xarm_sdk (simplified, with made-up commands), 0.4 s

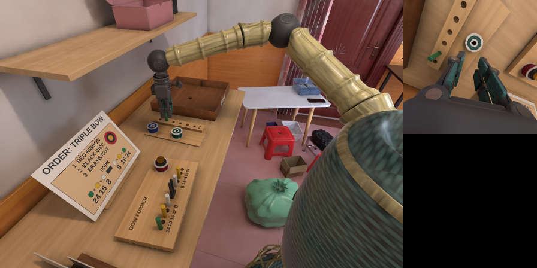R 819 39 146, -1 0 -100, -73 68 1, 30. Base. Camera 125 431 646, 59 -51 -63, -66 -75 -2
arm.set_servo_cartesian([819.1, 38.7, 146.0, 179.6, -0.5, -132.8])
arm.set_gripper_position(227)
base.move(0.0, 0.0, 0.0)

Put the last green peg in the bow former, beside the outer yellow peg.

arm.set_servo_cartesian([897.3, 1.4, 134.8, 179.9, -0.1, -148.0])
base.move(-0.2, 0.0, 0.0)
